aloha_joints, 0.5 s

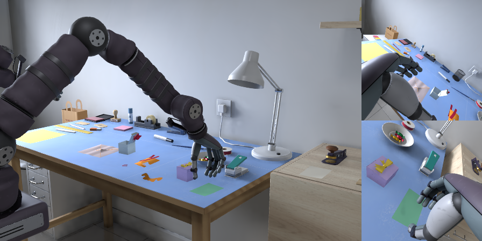R joints -10 41 -26 92 1 16 -7, 673 -339 805, -11 1 -99, 99 -7 -11, 46, tips 15 12 140, 21 72 141, 4 73 141, -12 74 136, -27 76 121. L joints -8 -13 -5 139 48 -21 7, 524 238 1029, 69 -51 -51, -60 -80 0, 114, tips 15 24 137, 21 -109 141, 4 -109 141, -13 -110 136, -28 -111 118. Torso joints 443. Camera -330 -1110 1270, 74 63 -22, 65 -76 -1
[-0.148, -0.231, -0.086, 2.431, 0.846, -0.372, 0.129, 1.00, 0.015, 0.024, 0.137, 0.021, -0.109, 0.141, 0.004, -0.109, 0.141, -0.013, -0.110, 0.136, -0.028, -0.111, 0.118, -0.183, 0.714, -0.457, 1.599, 0.021, 0.285, -0.120, 0.40, 0.015, 0.012, 0.140, 0.021, 0.072, 0.141, 0.004, 0.073, 0.141, -0.012, 0.074, 0.136, -0.027, 0.076, 0.121, 0.443]

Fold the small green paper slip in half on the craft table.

[-0.148, -0.231, -0.086, 2.431, 0.847, -0.372, 0.128, 1.00, 0.015, 0.024, 0.137, 0.021, -0.109, 0.141, 0.004, -0.109, 0.141, -0.013, -0.110, 0.136, -0.028, -0.111, 0.118, -0.151, 0.756, -0.434, 1.613, 0.032, 0.224, -0.133, 0.41, 0.015, 0.011, 0.140, 0.021, 0.073, 0.141, 0.004, 0.073, 0.141, -0.013, 0.075, 0.136, -0.027, 0.076, 0.121, 0.443]
